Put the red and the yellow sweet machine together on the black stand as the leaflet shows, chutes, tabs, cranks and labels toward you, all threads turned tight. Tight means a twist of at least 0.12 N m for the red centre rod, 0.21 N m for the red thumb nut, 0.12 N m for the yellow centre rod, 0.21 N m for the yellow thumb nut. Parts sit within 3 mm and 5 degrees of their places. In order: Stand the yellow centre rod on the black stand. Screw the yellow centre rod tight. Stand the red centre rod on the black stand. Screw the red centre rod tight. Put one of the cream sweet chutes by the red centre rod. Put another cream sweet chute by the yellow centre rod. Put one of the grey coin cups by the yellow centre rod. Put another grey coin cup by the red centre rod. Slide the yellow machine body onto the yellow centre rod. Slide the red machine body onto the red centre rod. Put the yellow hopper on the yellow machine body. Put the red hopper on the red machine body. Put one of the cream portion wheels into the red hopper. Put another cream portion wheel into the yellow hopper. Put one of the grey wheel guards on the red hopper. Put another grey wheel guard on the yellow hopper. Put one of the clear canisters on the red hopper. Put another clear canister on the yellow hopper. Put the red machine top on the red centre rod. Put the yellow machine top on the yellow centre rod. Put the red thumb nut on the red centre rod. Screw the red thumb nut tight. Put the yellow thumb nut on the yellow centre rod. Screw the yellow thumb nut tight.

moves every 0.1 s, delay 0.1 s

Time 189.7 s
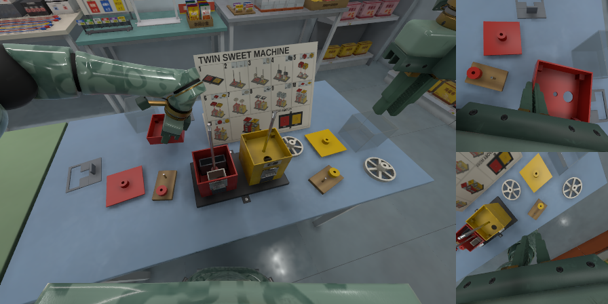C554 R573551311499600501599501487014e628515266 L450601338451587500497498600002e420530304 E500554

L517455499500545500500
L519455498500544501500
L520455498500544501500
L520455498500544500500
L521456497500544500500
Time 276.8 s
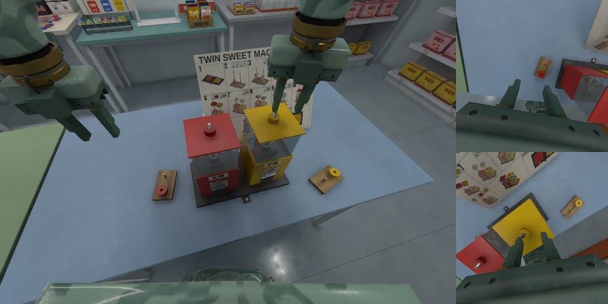C554 R534557321499600502599501488036e600502289 L438567308501600502597499525046e376525271 E500554

R555492485e540502464 L526556486500467500500
R554493485499500499500e537506464 L520558489500474500503
R551494486 L514558493500483499500
R545494488 L508554497501491499500
R534496490499500499500 L503543499501496500500
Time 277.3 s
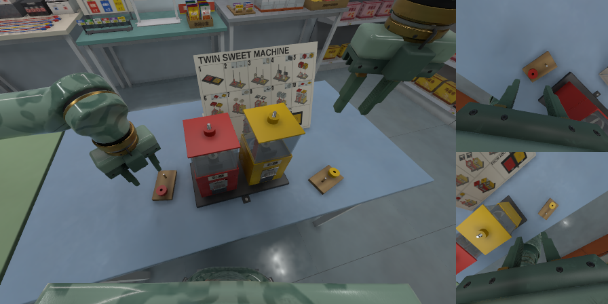C554 R565552313499600502599501488036e624505266 L451601302500600501568499573049e382545280 E500554

R524498493 L500529499
R513499496 L499515500
hold
hold
hold
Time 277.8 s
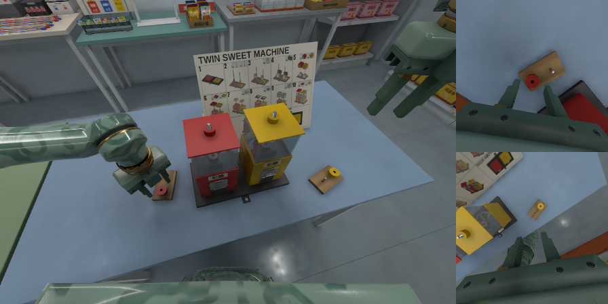C554 R573551311500600502599500488036e627507262 L451612302500600501567499574049e383550280 E500554

hold
hold
L500499500
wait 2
L501510500499500500500
L501521501499500499500
L500522501
